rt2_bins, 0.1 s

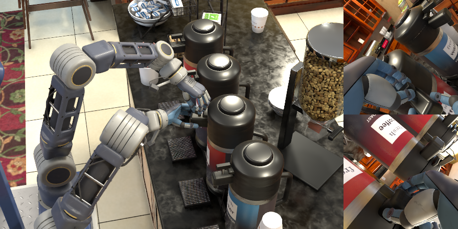R 669 215 344, 90 -35 -26, 36 93 0, 28, tips 14 20 104, 18 60 105, 4 61 105, -10 61 102. L 671 203 406, 18 -16 -97, -74 63 -24, 6, tips 13 -29 104, 18 -47 105, 3 -49 105, -11 -51 102. Camera 367 -1019 1614, 13 70 -70, 98 -19 -2

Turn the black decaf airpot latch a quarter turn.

0 128 128 128 128 128 128 213 128 128 128 128 128 128 128 128 128 128 128 128 128 128 128 128 128 141 255 128 128 129 128 128 128 128 128 128 128 128 128
